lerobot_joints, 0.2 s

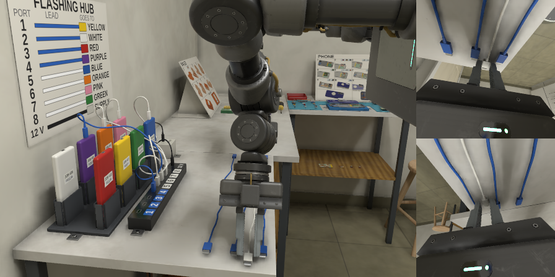R joints 96 24 -135 122 -75 -14 -80, 386 -338 20, -2 -43 -90, 100 -5 -1, 19. L joints 97 0 -133 112 -72 -2 -74, 411 191 20, 2 42 -91, -100 5 0, 19. Torso joints 692. Base. Camera 416 777 394, 11 -95 -28, -99 -11 0
{"right_j1.pos": 95.5, "right_j2.pos": 23.5, "right_j3.pos": -135.4, "right_j4.pos": 122.2, "right_j5.pos": -75.3, "right_j6.pos": -13.6, "right_j7.pos": -80.2, "right_grip.pos": 18, "left_j1.pos": 96.5, "left_j2.pos": -0.5, "left_j3.pos": -133.0, "left_j4.pos": 111.7, "left_j5.pos": -71.6, "left_j6.pos": -1.8, "left_j7.pos": -74.2, "left_grip.pos": 17, "t1.pos": 692.3, "forward.pos": 0.0, "left.pos": 0.0, "turn_left.pos": 0.0}

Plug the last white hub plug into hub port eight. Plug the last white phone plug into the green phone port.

{"right_j1.pos": 94.9, "right_j2.pos": 23.5, "right_j3.pos": -135.6, "right_j4.pos": 121.7, "right_j5.pos": -75.0, "right_j6.pos": -14.2, "right_j7.pos": -80.4, "right_grip.pos": 18, "left_j1.pos": 96.1, "left_j2.pos": -0.5, "left_j3.pos": -133.2, "left_j4.pos": 111.1, "left_j5.pos": -71.5, "left_j6.pos": -1.9, "left_j7.pos": -74.3, "left_grip.pos": 17, "t1.pos": 692.3, "forward.pos": 0.0, "left.pos": 0.0, "turn_left.pos": 0.0}
